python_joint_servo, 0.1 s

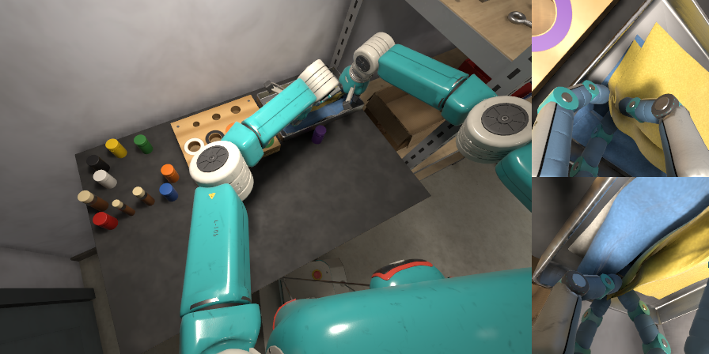R joints 92 9 -99 23 99 -64 17, 683 -104 36, 32 -7 -95, 91 31 28, 0, tips 0 -7 120, 100 0 105, 0 6 119, -22 0 123. L joints 75 17 -58 61 -132 90 72, 615 93 35, 32 16 -93, 88 30 36, 0, tips 0 7 120, 21 0 123, 0 -6 119, -98 0 106. Torso joints 398. Base. Camera 157 236 642, 40 -8 -91, -12 -99 4
right.servo_j([1.614, 0.162, -1.734, 0.407, 1.735, -1.120, 0.298])
right.gripper.move(0.000)
right.move_thumb(0.000, -0.007, 0.120)
right.move_index(0.100, 0.000, 0.105)
right.move_middle(0.000, 0.006, 0.119)
right.move_ring(-0.022, 0.000, 0.123)
left.servo_j([1.308, 0.299, -1.005, 1.059, -2.311, 1.565, 1.254])
left.gripper.move(0.000)
left.move_thumb(0.000, 0.007, 0.120)
left.move_index(0.021, 0.000, 0.123)
left.move_middle(0.000, -0.006, 0.119)
left.move_ring(-0.098, 0.000, 0.106)
torso.move(0.398)
base.move(0.000, 0.000, 0.000)

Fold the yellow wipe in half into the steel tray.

right.servo_j([1.610, 0.144, -1.729, 0.369, 1.741, -1.132, 0.274])
right.move_thumb(0.000, 0.000, 0.116)
right.move_index(0.101, 0.000, 0.103)
right.move_middle(0.000, -0.004, 0.113)
left.servo_j([1.310, 0.296, -1.004, 1.049, -2.303, 1.567, 1.245])
left.move_thumb(0.000, 0.000, 0.116)
left.move_index(0.022, 0.000, 0.124)
left.move_middle(0.000, 0.004, 0.113)
left.move_ring(-0.098, 0.000, 0.107)
